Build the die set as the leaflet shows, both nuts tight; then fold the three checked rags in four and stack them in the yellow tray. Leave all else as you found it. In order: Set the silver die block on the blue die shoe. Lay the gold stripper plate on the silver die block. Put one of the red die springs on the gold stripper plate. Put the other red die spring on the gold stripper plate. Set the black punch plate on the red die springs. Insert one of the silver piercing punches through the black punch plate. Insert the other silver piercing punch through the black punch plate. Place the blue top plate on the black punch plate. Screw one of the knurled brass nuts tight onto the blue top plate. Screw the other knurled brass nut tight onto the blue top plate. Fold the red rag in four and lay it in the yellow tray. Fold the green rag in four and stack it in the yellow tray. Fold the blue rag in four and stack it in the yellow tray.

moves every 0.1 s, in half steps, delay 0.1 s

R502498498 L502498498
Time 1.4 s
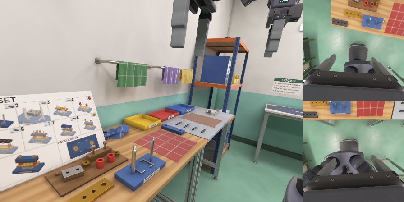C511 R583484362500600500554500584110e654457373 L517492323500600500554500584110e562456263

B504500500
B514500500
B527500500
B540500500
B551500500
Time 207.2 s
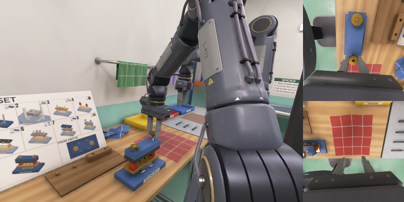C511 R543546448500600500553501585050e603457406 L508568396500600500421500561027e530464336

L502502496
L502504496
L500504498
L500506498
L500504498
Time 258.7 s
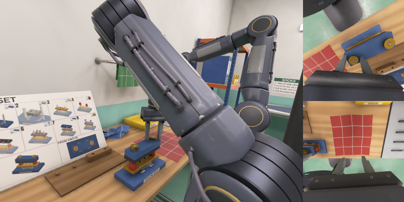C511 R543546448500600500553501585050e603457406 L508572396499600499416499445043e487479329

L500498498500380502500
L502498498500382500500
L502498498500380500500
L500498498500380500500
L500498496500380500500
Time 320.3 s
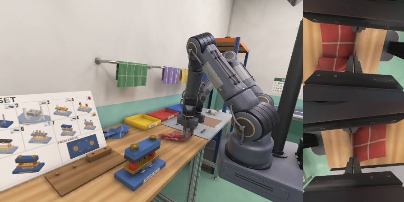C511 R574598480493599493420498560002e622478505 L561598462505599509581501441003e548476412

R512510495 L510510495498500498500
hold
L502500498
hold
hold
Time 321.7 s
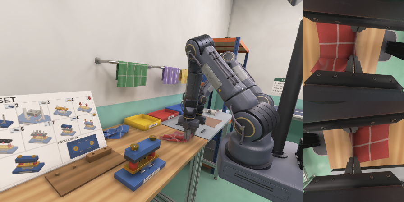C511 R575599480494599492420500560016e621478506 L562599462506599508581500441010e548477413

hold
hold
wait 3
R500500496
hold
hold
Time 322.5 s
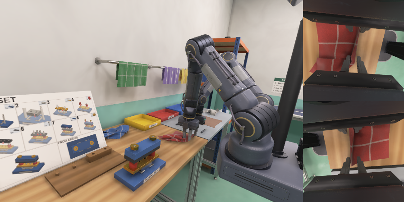C511 R575599480494599492420500560020e621478506 L562599462506599508581500441021e548477413

hold
R508494496 L508490494500502500500
R512486493500500500503 L512478491500502500503
R510474495 L506460492
R502464500500500500504 L496446496500500500506
R498458506 L484440501
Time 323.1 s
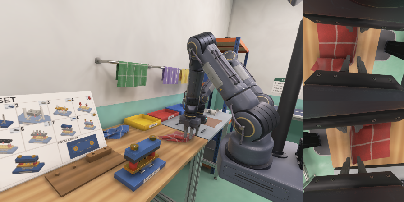C511 R577595479494599492420500559023e626475505 L563593461506599508580500440022e549473407

R494458510502500500503 L472444503500500500503
R485462515502500498500 L454454504498500502500
R475470521502500498500 L440470503496500502500
R469484524504500496500 L436486505496500504500
R465496526504500496505 L432492507496500504505
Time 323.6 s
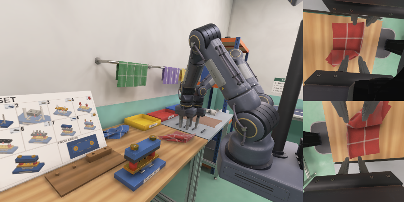C511 R572586484495600493420500560027e629474505 L551581462505600506580500440030e546471400

R465502524504500496500 L432494505496500504500
R463504526506500496500 L430492505496500504503
R463504524506500498500 L434492505496500504500
R463504526504500498503 L432492507496500504500
R469502524504500496500 L440494505496500504500
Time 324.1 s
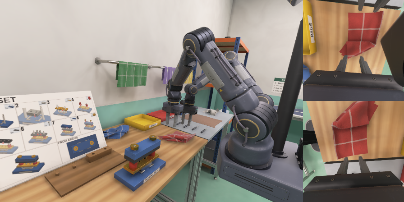C511 R562587491498600497420500560035e621479506 L533580464502600502580500440038e541475400

R473502519504500498500 L450494504
R481500511504500500500 L466496502498500502500
R488500509 L476496501498500502503
hold
L498498500
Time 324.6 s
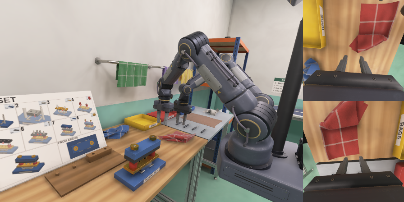C511 R556587495500600500420500560035e618481506 L522579465500600500580500440038e538478401

hold
hold
hold
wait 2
R500500498500506498500
R500502498500514498500
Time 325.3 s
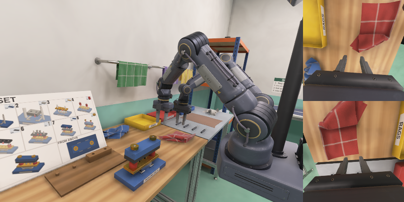C511 R556588495500600500421500561035e617481506 L522579465500600500580500440041e538478401

R498502498500522500500
R498504498500530502500
R498504496500532500500
R498504496500534500500
R498504498502536500500
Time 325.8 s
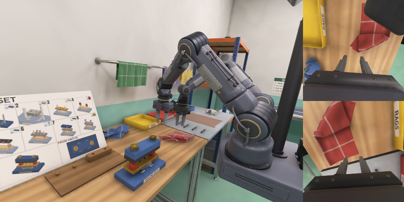C511 R555589495500600500440500580035e615480504 L522579465500600500580500440041e538478401

R498504496502536500500
R498504496500536500500
R498504498500536500500
R498504498500536500500
R498504496500536500500e492502498
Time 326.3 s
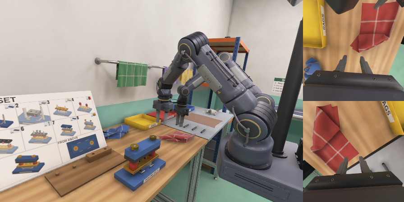C511 R555591494501600500470500596035e613480501 L522579465500600500580500440041e538478401

R498506496500534502500
R498506498500536502500
R498506496500536500500
R498506496500536500500
R498506496500534500500
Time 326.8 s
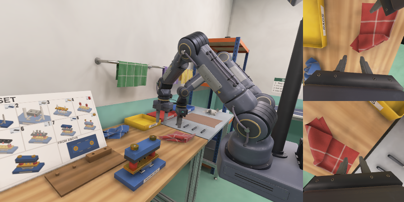C511 R554592493500600500504500600035e610480499 L522579465500600500580500440041e538478401

R500506498500536500500
R498508498500536500500
R498510498500536500500
R500512498500536500500
R500514496502534500500
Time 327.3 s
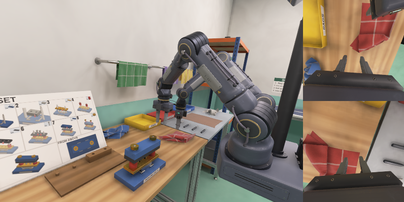C511 R553595493500600500537500593035e607480496 L522579465500600500580500440041e538478401

R500520498502530500500
R500524498500524500500
R500520500500516500500
R502514500500510500500
hold
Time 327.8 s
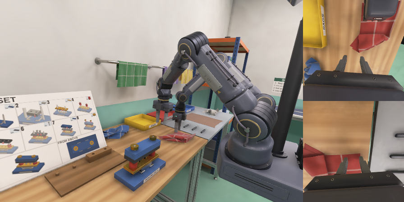C511 R553601493501600500555499583035e603482494 L522579465500600500580500440041e538478401

R502500498
hold
hold
R500500500
R500504500
R502508498
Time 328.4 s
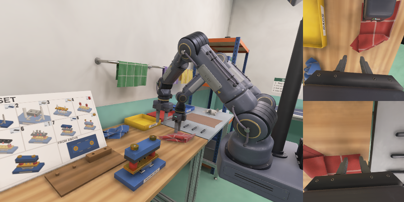C511 R553601493501600500555499583035e603482494 L522579465500600500580500440041e538478401

R502508498
R502506498
R502506500500502500497
R502504500500502500492
hold
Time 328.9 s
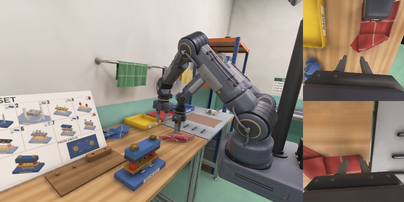C511 R553602493500600500556500583034e602483494 L522579465500600500580500440041e538478401

hold
R504502500
R504502500502500500495
R504504500
R504504500500500500494
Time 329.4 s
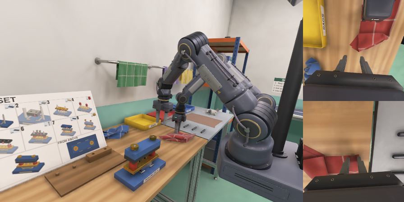C511 R552602493500600500556500583023e602483494 L522579465500600500580500440041e538478401

hold
R504504500500500498494
hold
R502502498502498500496
hold
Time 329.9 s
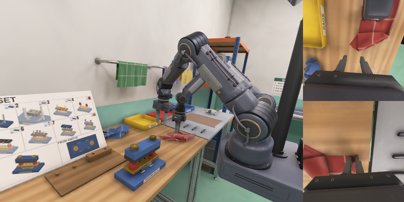C511 R552602493500600500556500583005e602483494 L522579465500600500580500440041e538478401

R504504500500500500495
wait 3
R504502500
hold
R504504500
hold
hold
R506494498
R508484496502500498500
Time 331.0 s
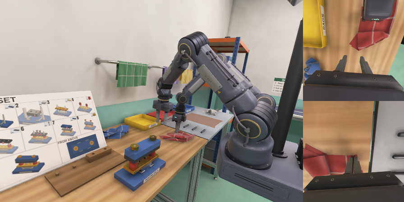C511 R553602493500600500556500583003e603482494 L521579465500600500580500440041e538478401

R508470494
R510460493500496500500
R515456489500486500500
R521458487500478500500 L502498500
R523464485500472500500 L504498504500506500500
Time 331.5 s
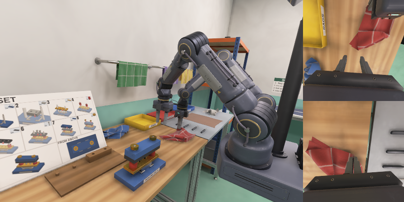C511 R556592490500600501548499588003e609476493 L522579465500600500580500440041e538478401

R523470483500468498500 L506498508500514500500
R523474483500466498500 L509498514500522500500
R525474483500466500500 L511498519502528502497
R525474485500466500500 L511496523502532502500
R523474483500466500500 L513496523500534500500
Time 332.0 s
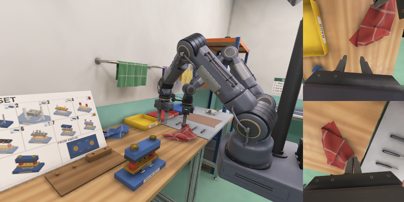C511 R562585486500600501518499598003e617471493 L524578469500600500565501424041e538479403

R523476483500466500500 L513498523500536500500
R523476485500466500500 L515498523500536500497
R525480485500466498500 L515498521500534500500
R525484483500466498500 L517500521500534500500
R523488483498466500500 L517500521500536500500
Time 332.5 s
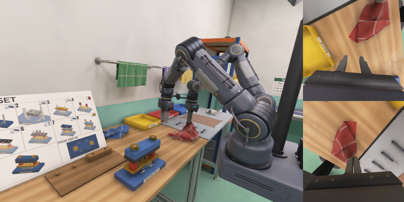C511 R568579482501600501486499599003e625467493 L527578476500600500537500407037e537483407

R523492483498466500500 L519500519502534500500
R523498483500466500500 L521502517502534500500
R525502483500466500500 L519504515500536500500
R523504483500466500500 L521504515500536500500
R523506485500466500500 L523504515500534502500
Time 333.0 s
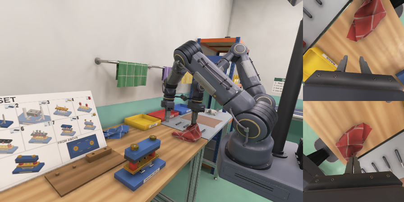C511 R574579478500600500455500589003e629466494 L532579481500600500504500400037e536485411

R525508483500466498500 L523504513500534500500
R525506483500468500500 L523504513500534500497
R523506483500466500500 L521506513500536500500
R523508483500466500500 L523506513500536500500
R523508483500466500500 L523506513500536500500
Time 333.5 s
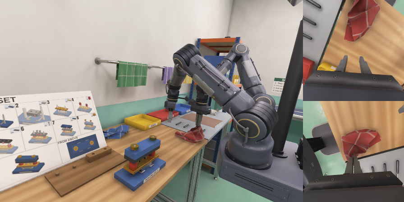C511 R581581474501600501429500571003e630466494 L538581485500600500471500404034e536488414

R523508483500468500500 L523506513502534500500
R521506485500470500500 L523504513502530500500
R519504489500474500500 L518504509500526500500
R514504491500482500500 L512502507500520500500
R508502492500488500500 L510502504500512500500
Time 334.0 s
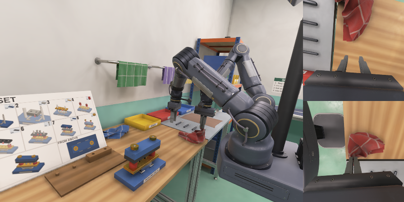C511 R585583471500600501414500551003e631466495 L543582488500600500446500416034e536491417

hold
hold
hold
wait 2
R498488498500504500500 L496496494500498500500
R496476498500508500500 L493492490500494498503
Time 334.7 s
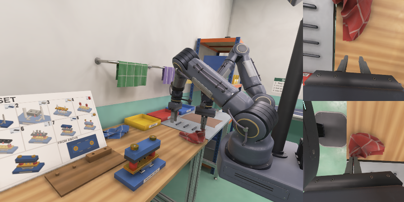C511 R586583471500600501413500549003e632466495 L544583488500600500445500417034e536491417

R494462498500514500500 L491488484498488496500
R492454498500518500500 L489486481498484496500
R490446500500520500500 L485486479498484496500
R490442500500522500500 L481484477498482494500
R488442499500522500500 L481484477498482494500
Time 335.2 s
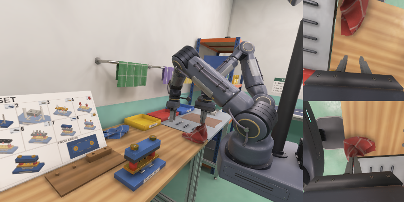C511 R583570471500600500423500563003e640462491 L540579483504600499457501410037e535489412

R488440499500522500500 L483484477498480494503
R488442499498526500500 L483484477498482494500
R486446499498530500500 L483484477498482494500
R486454501500534500500 L483484477498480494500
R486462501502534498500 L485484477498482494503
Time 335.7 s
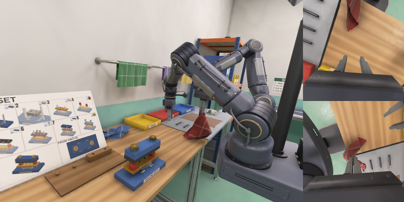C511 R579556471500600500439500579003e646459488 L535576478510600499473501404040e533486406

R486466501500534500500 L485484477498482494500
R486470501500534500500 L485484477498482492500
R488472501500534500500 L489484477500482492500
R486476499500536500500 L491486478500482492500
R488478501500536500500 L493486478500484490500
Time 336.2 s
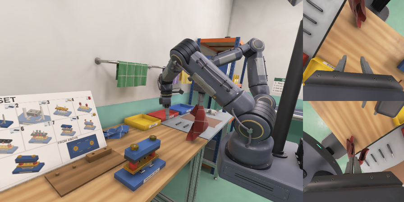C511 R575548471500600500468501595003e646459486 L531572472517599500490502401043e531484399

R488480501500534500500 L493488480500484490503
R488478501500534500500 L493488480500484490500
R488480501502534500500 L495486480503484488500
R488480501502534500500 L495488480503484488500
R488480501500534500500 L497488482503486488500
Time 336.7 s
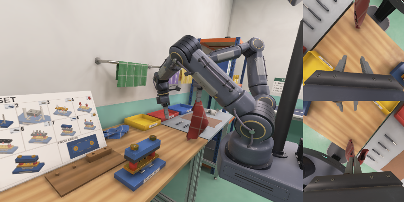C511 R571542472500600500504500600002e645458485 L529568466527596506507504400046e529483392

R488480501500534500500 L499488482503486488500
R488480501500534500500 L499488482503484488500
R488480499500534500500 L499488482505484488500
R488482501500536500500 L499488482505486486500
R490482502500536500500 L501488482505486486500
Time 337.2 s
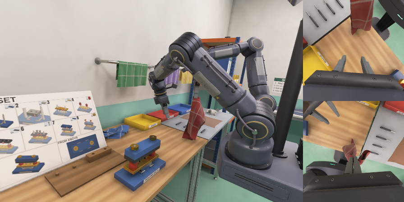C511 R568537473501600500532500595002e642458484 L528565462536593512520505402046e528483384

R492484502498534500500 L501490484505486488500
R492486502498534500500 L501488484503486488500
R492486502498534500500 L499488482503486486503
R492486502498534500500 L499488482505486486500
R492488500498532500500 L501490484505488488500
